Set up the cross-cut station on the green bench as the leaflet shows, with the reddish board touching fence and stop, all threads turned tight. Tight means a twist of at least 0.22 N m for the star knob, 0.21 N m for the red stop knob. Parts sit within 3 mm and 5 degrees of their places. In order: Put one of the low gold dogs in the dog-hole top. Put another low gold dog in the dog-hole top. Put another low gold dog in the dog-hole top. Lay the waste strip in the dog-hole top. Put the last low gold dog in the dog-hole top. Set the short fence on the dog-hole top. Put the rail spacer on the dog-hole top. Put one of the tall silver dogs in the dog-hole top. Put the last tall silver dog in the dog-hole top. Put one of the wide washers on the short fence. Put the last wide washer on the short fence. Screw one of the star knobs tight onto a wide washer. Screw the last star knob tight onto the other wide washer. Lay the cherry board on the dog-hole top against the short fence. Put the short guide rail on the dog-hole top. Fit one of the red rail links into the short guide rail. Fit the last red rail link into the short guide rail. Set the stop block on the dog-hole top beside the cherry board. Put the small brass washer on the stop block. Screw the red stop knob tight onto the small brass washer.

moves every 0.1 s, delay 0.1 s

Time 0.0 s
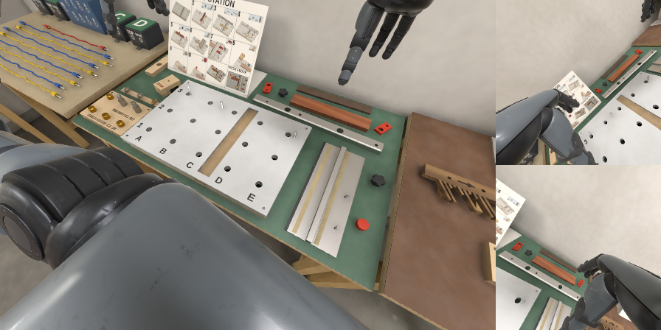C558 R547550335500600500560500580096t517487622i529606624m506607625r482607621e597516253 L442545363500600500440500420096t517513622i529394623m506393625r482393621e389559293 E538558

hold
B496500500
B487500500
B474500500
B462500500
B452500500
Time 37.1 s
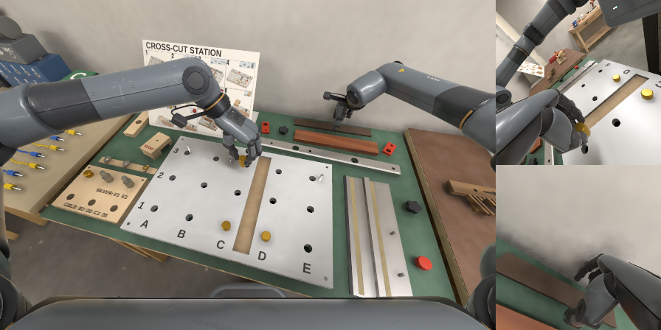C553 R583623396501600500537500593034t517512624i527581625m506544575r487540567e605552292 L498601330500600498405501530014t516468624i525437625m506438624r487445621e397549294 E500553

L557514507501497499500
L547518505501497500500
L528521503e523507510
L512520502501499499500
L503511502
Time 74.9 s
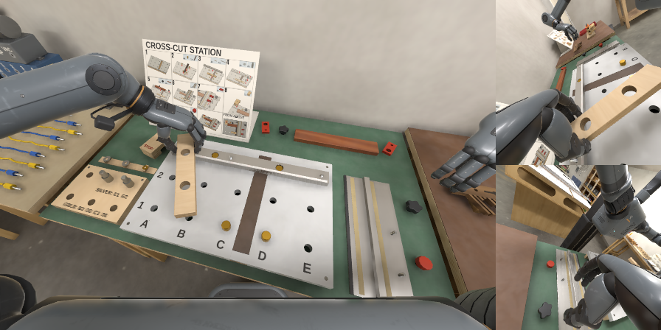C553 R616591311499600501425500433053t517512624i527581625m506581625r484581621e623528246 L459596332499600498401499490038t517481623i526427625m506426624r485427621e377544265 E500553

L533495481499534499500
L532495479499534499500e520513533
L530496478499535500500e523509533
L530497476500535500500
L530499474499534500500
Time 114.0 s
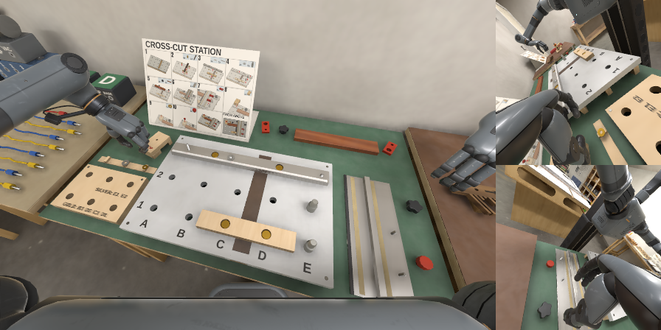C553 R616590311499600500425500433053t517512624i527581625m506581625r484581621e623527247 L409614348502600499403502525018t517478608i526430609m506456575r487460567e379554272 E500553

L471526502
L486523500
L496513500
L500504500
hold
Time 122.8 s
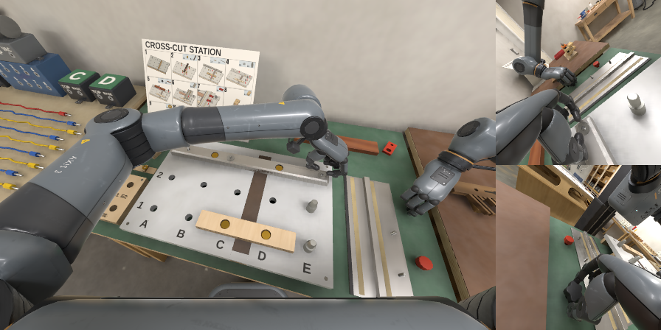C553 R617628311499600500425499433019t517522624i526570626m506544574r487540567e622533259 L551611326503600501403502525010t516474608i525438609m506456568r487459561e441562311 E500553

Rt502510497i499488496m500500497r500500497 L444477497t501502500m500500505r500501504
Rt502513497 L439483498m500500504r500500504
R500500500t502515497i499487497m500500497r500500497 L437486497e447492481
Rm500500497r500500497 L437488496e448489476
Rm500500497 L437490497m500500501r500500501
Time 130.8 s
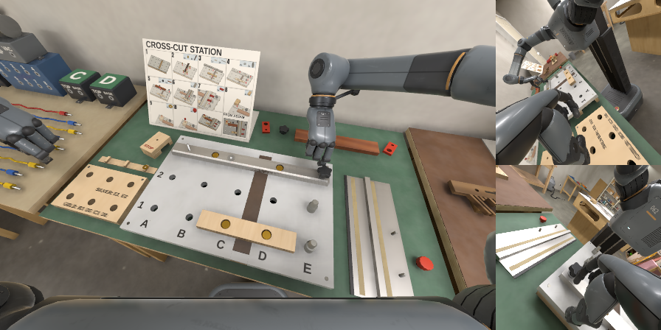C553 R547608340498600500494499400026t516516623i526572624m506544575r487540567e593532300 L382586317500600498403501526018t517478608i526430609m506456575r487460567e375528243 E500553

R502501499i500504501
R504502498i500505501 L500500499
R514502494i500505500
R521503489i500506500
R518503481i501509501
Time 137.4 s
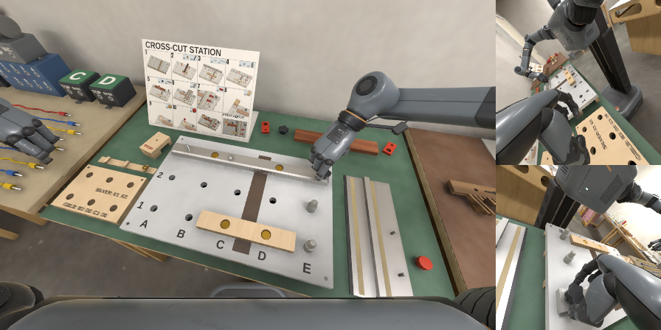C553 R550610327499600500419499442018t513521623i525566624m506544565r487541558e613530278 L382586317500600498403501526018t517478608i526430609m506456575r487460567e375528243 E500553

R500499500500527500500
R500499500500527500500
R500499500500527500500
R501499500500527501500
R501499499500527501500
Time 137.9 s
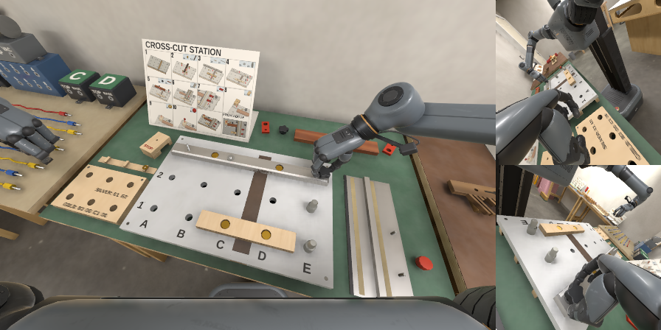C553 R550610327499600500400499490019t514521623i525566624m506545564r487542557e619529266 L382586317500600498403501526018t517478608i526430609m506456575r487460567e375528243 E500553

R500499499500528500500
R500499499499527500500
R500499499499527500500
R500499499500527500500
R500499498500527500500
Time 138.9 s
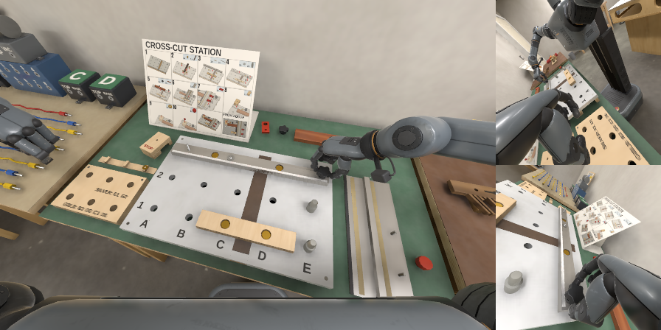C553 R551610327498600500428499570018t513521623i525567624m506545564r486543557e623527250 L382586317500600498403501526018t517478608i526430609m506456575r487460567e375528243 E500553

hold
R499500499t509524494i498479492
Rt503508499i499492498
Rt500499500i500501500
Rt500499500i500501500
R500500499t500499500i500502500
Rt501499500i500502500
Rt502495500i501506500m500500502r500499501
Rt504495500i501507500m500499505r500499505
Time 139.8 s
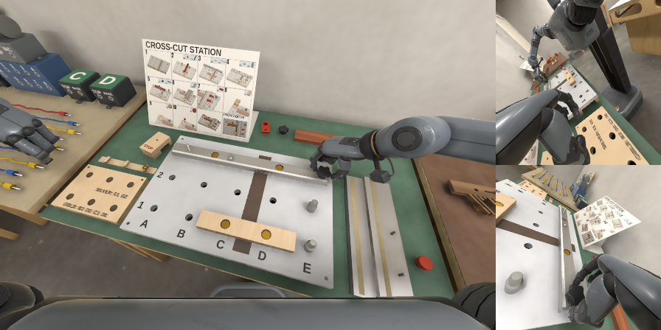C553 R551610327499600500429499570023t512518623i526570624m506545564r486543557e623527250 L382586317500600498403501526018t517478608i526430609m506456575r487460567e375528243 E500553

Rt504497500m500500506r500497507
Rm500500506r500498507
Rt501501500m500500506r500499505
Rr500500503
R500499500500498500500t500501500m500499504r500500502
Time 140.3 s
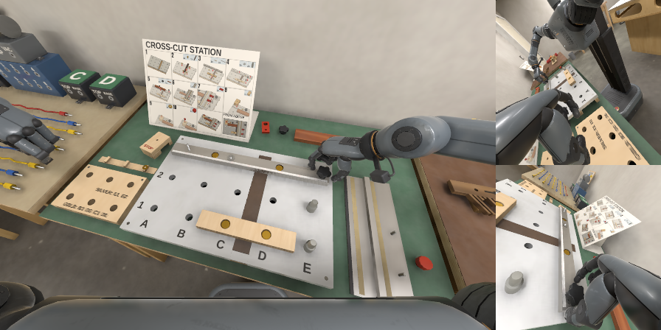C553 R551610327499600500429499570030t516515623i526577624m506545571r487540565e623527250 L382586317500600498403501526018t517478608i526430609m506456575r487460567e375528243 E500553

R500499500500490500500
R500500500500480500500
R500501499500471500500
R499500500500466500500e496499520
R499500500501464500500
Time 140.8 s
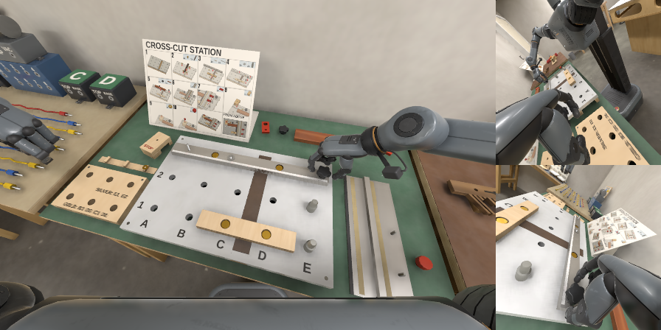C553 R551610327499600499412500548028t516515623i526577624m506544575r487540566e622528254 L382586317500600499403501526018t517478608i526430609m506456575r487460567e375528243 E500553

R499499500501463500500
R499500499500462500500
R499500499500462500500
R499500499500463499500
R499500499501463499500e485500531
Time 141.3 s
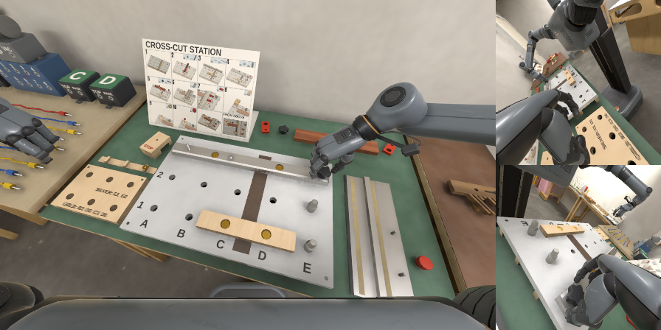C553 R551610326499600500402499479028t516515623i526577624m506544575r487540566e618529268 L382586317500600499403501526018t517478608i526430609m506456575r487460567e375528243 E500553

R499500499501464500500
R499500499500464499500
R499500499500463499500
R499500500500463499500e480497525
R499500500500464499500
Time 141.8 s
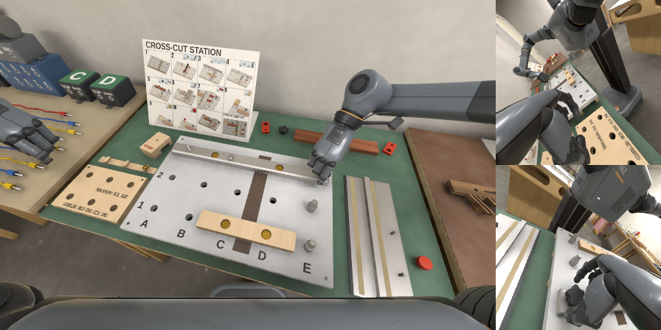C553 R550610326500600501440500420028t516515623i526577624m506544575r487540566e609530284 L382586317500600498403501526018t517478608i526430609m506456575r487460567e375528243 E500553

R499500499501466499500
R500500499501473499500
R498499501500480499500
R489498509500489500500
R481498518500497500500
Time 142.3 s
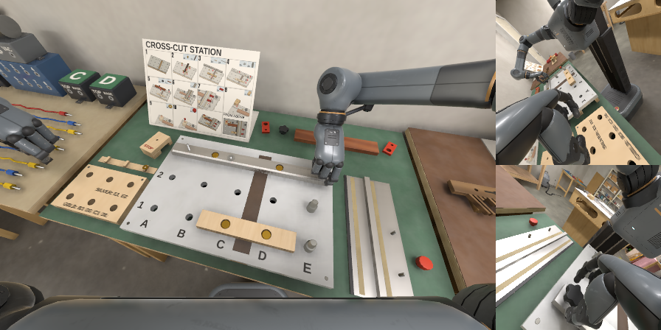C553 R549610326500600501492501400028t516515623i526577624m506544575r487540566e601528292 L382586317500600498403501526018t517478608i526430609m506456575r487460567e375528243 E500553

R484499522
R494499523
R506500522i500497500
R516500519i499492500
R525501512i499486500
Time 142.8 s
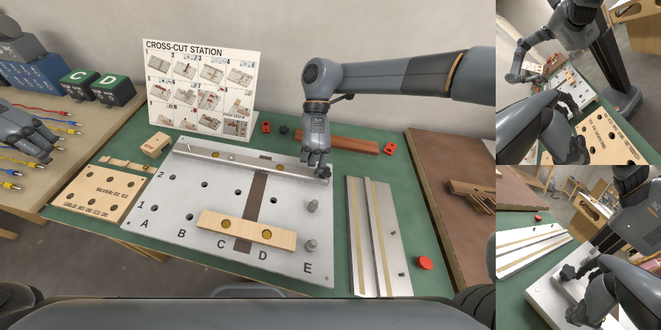C553 R544609336500600500494500400034t516515623i527588625m506544575r487540566e593531300 L382586317500600499403501526018t517478608i526430609m506456575r487460567e376528243 E500553

R533502504i498482500
R538502494i498480499e515493487 L506498502
R507502500500500501500t500495500i498484499 L508496500 B500500500
R508503503500499501500t500494500i499490499
Ri500500499
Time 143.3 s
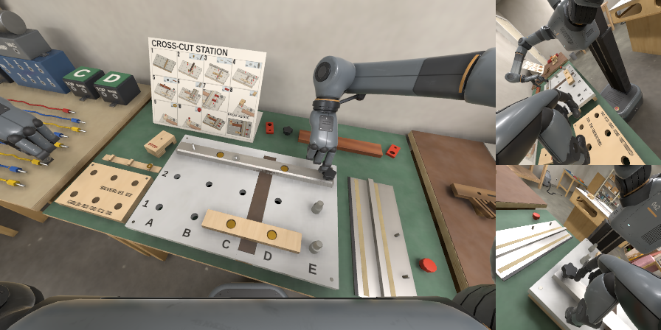C553 R549609338499600502488501401028t516515623i526576625m506544575r487540566e600531298 L383588317502600498403502526018t517478608i526430609m506456575r487460567e380528243 E500553

Ri501510500
R495500498i501516501 L494503499
R493500498i502519501 L492503497
R497501498i502519501
R503501499i502517500 L503497498
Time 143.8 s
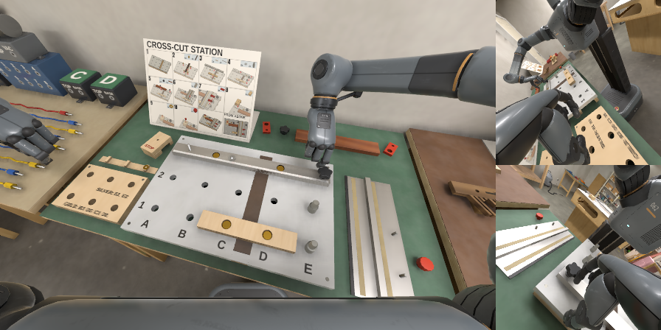C553 R547608339497600501490501400033t516510623i526575624m506544575r487540566e596531298 L382587316501600498403501526018t517478608i526430609m506456575r487460567e376528242 E500553

Ri502516500 L503498500
R502501498i502516499 L501500500
L501500500
R502500497i501515499 L502498500
R502500497
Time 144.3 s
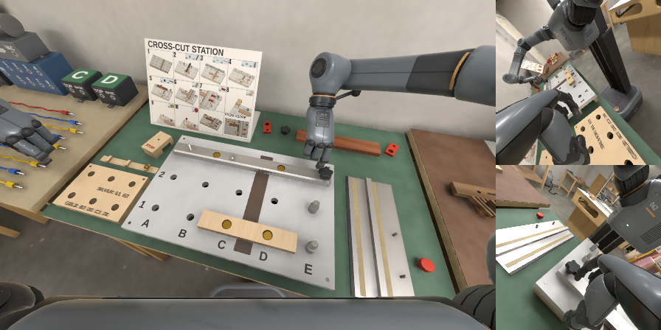C553 R546608340497600502490501400037t516509623i527582625m506544575r487540566e594531299 L381587316500600498403501526018t517478608i526430609m506456575r487460567e376528242 E500553

R502500498
R501500498
R501499496t500504501i500504500
R502492492t501506501i500497500
R503485486499499499500i500496500
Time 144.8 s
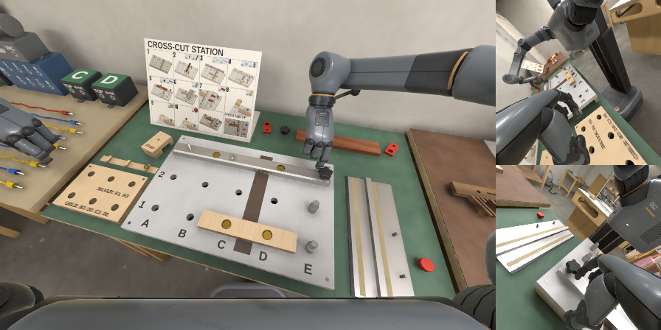C553 R546608340497600502491502400038t516510623i527585625m506544575r487540566e594531299 L382586317500600498403501526018t517478608i526430609m506456575r487460567e375528243 E500553

R506488474498498499500t500502500i499495500
R507496465498498499500t500501500 L500500498
R507503468499498499500t500501500
R505508476499499499500t500506499i499493499m500500499 L500500500
R503513488t500501500i500499500m500501500
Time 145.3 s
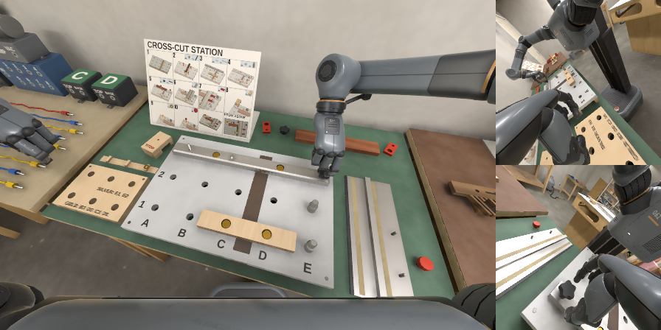C553 R549605327498600500494500400029t517515624i526577625m506544575r487540566e601528293 L381586317500600499403501526018t517478608i526430609m506456575r487460567e375528243 E500553

R501516496i500501500m500501500
R500512500m500500501
hold
Rm500499500
R500499499
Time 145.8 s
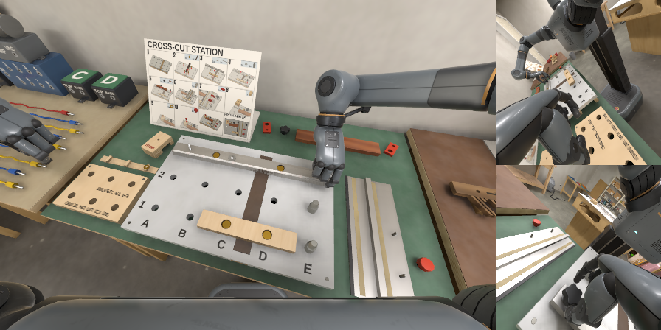C553 R550610324499600499494499400029t517515624i526577625m506544575r487540566e602530292 L381586317500600498403501526018t517478608i526430609m506456575r487460567e375528243 E500553

hold
hold
R491497513t500502499 L501500501
R483495526500499500500
R486496529t500501500 L499500500
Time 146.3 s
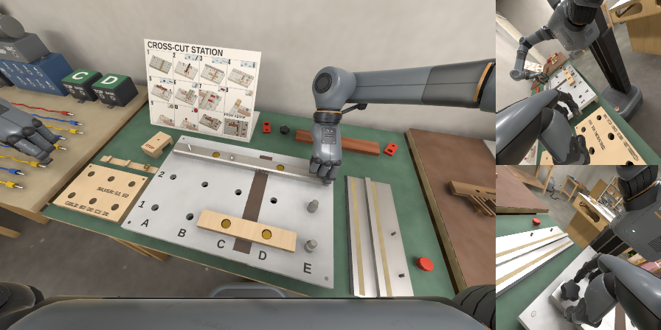C553 R547609328499600499494499400028t517516624i526577625m506543575r487540566e600530294 L381586317500600499403501526018t517478608i526430609m506456575r487460567e375528243 E500553

R495499526
R508500523t500499500i499489499
R519501516i499492499
R528501507501500499500i499488499e506495494 L503499501
R536501498i498483499e512492489
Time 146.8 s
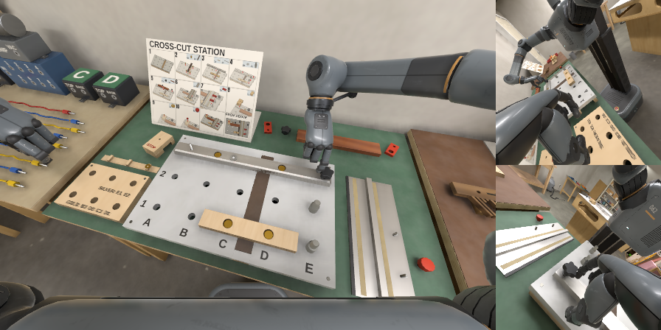C553 R547609338498600499493499400034t517516623i527588625m506543575r487540566e595533300 L382587317501600499403501526018t517478608i526430609m506456575r487460567e377528243 E500553

R539502489i498480499e517494485 L507497502
R507503502500499501500t500494500i499487499e498501502 B500500500
R507503507
R511502504499496502500i500499499
Ri500508500
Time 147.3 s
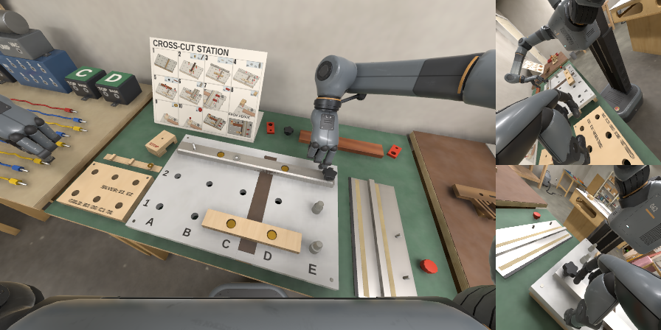C553 R549609338496600500488500401030t517511623i526571624m506543575r487540566e598531297 L384586317500600499404501526018t517478608i526430609m506456575r487460567e377527243 E500553

R494500498i501514501 L493503499
R490500497i501517502 L489506498
R495500498i501518501 L496501497
Ri501515500
Ri501514500
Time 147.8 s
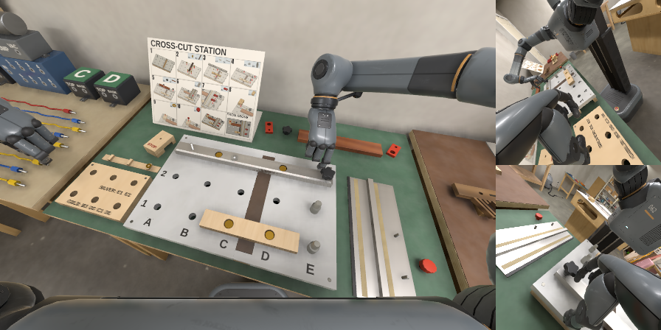C553 R547608338496600500490499400035t517510623i526579625m506543575r487540566e596532298 L382586316501600498403501526018t517478608i526430609m506456575r487460567e376528243 E500553

R505502496 L502499501
Ri501513500
Ri501513499 L502499500
R505502495i501514499
hold
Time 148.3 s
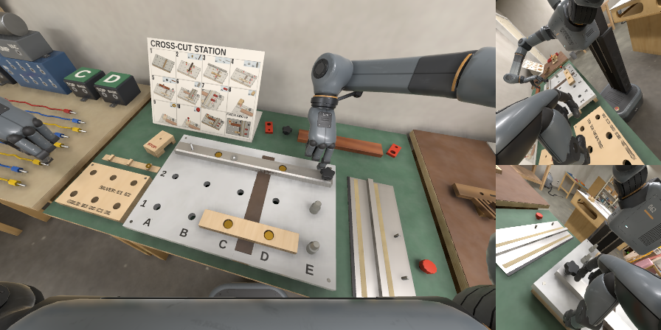C553 R547608339496600500490499401036t516510623i527580625m506543575r487540566e595531298 L382586317501600498403501526018t517478608i526430609m506456575r487460567e376528243 E500553

Rt500502500i501508500
R502501497t500506500i500499500
R499500501t500501500i500501500
R499493501500500500500t500509500i499491499m500500499r500500499
R499484498500502500500t501519497i498480496m500500497r500500497
R501485490500506499500t503530494i498470492 L499500499
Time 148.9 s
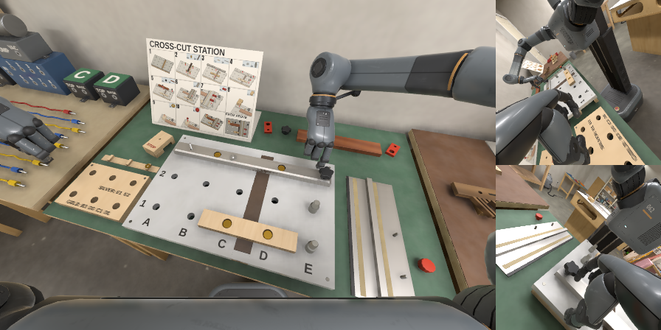C553 R546607339496600499490499401031t517513623i526579625m506543575r487540566e594531299 L382586317500600498403501526018t517478608i526430609m506456575r487460567e375528243 E500553

R504494482500511499500t500496501i500506501m500500501r500500501
R507499478500514499500 L499500499
R508500477499515499500
R508500480499513499500 L501500500
R506500484499511499500t500497500
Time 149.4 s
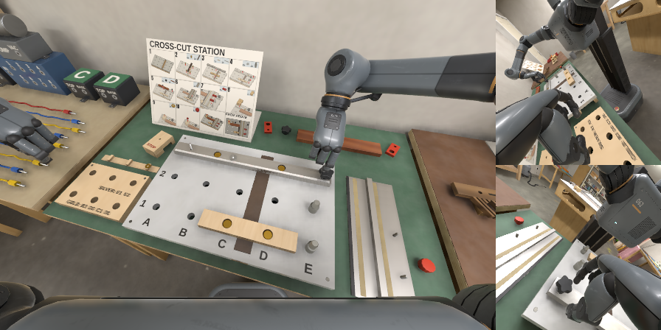C553 R549603330498600500470499405026t517518624i526576625m506543575r487540566e603528291 L381586317500600499403501526018t517478608i526430609m506456575r487460567e375528243 E500553

R503500489500507500500
hold
hold
R500500501499500500500
hold
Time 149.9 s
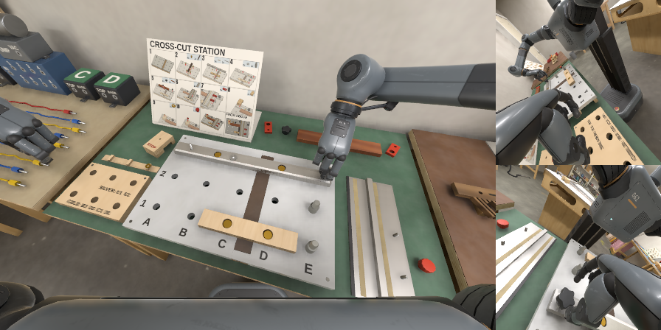C553 R551603326499600500459500409029t517515624i526578625m506543575r487540566e607528286 L382586317500600498403501526018t517478608i526430609m506456575r487460567e375528243 E500553

hold
hold
R501500499
hold
R501505500
R501512500501500500500
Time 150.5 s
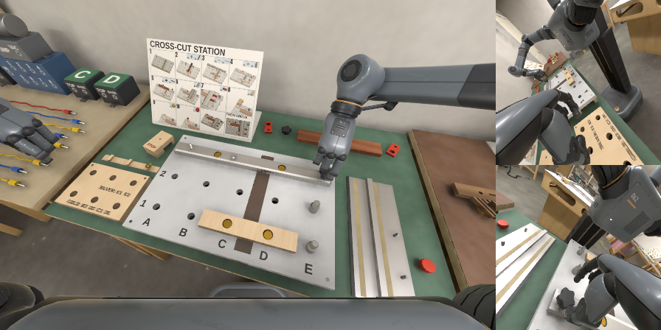C553 R551603325499600499459499409029t517515624i526578625m506543575r487540566e607528286 L382586317500600498403501526018t517478608i526430609m506456575r487460567e375528243 E500553

R501515500
R501514500e498502503
R500509500
R499503500
hold
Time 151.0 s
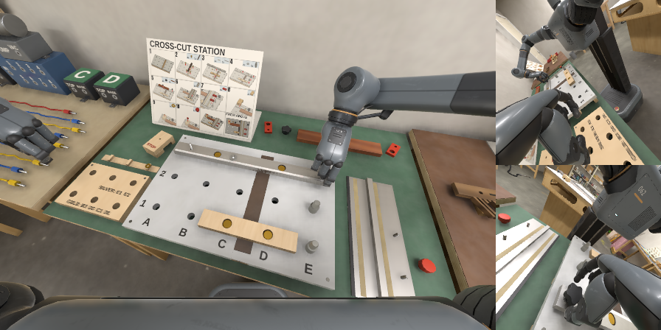C553 R551610325499600500459500409029t517515624i526578625m506543575r487540566e607529287 L382586317500600498403501526018t517478608i526430609m506456575r487460567e375528243 E500553

hold
Rt500502500i500499500
Rt500508500i499493500
R500500500t500513500i499488500
Rt500502500i499488500
Rt501503499i500498499
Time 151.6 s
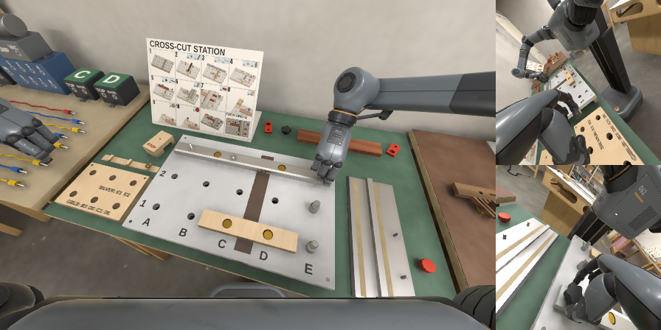C553 R551610326499600501459500409021t516519624i526570625m506543575r487540566e607529287 L382586317500600498403501526018t517478608i526430609m506456575r487460567e375528243 E500553

Rt501513497i499491497m500500498r500500499
Rt502524494i499484494m500500497r500500497
Rt502525494i498482494
R500499499500502500500t503528492i498478492m500500497r500500497
R500499499500512500500t504530491i498475490m500500497r500500497
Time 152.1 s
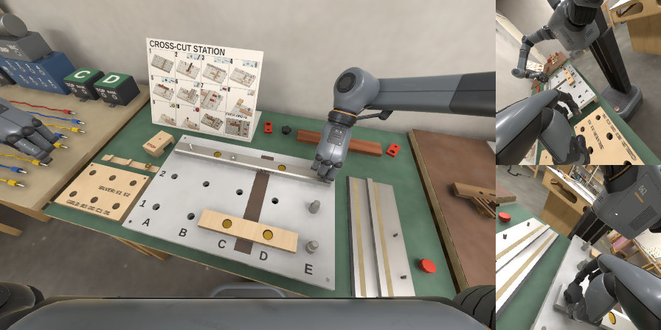C553 R551610326499600500459500409018t515521623i525568624m506544572r487540564e607529287 L382586317500600498403501526018t517478608i526430609m506456575r487460567e375528243 E500553

R500499500500522500500m500500497
R500499500500526500500t507532490i498473489m500500497r500500497
R499499500500528500500t511532490i498473489m500500497r500500497
R498498501500529500500
R499500500500500500500t516532490m500500497r500501498
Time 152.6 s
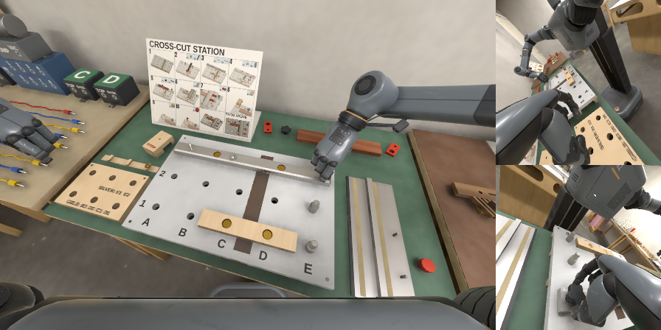C553 R551610326500600500425500434016t507522622i525566624m506544567r487540559e612530280 L381586317500600498403501526018t517478608i526430609m506456575r487460567e375528243 E500553

hold
hold
Rt514533490m500501498r500501499
hold
hold
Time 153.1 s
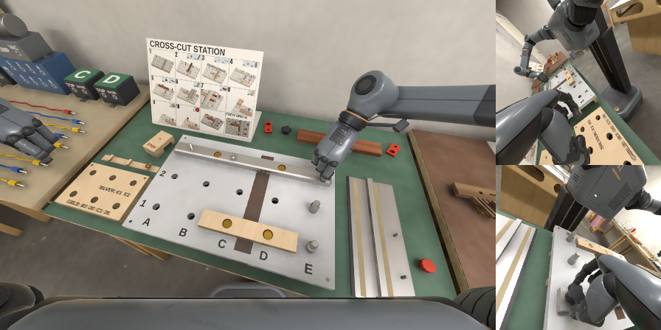C553 R552610326500600500429500429017t510521623i525566624m506544564r487542558e612530280 L382586317500600498403501526018t517478608i526430609m506456575r487460567e375528243 E500553

R499500500500504500500t515533489i498473489r500501499
R499499501500510500500
R499499501500514501500
R500500500500499500500
hold
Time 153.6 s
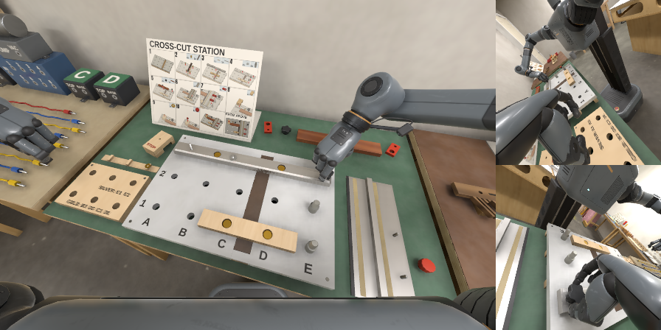C553 R552610326499600500422500438016t515523623i525566624m506545564r486543557e613530278 L381586317500600499403501526018t517478608i526430609m506456575r487460567e375528243 E500553

hold
hold
hold
R498499501500506500500
R498499502500512501500
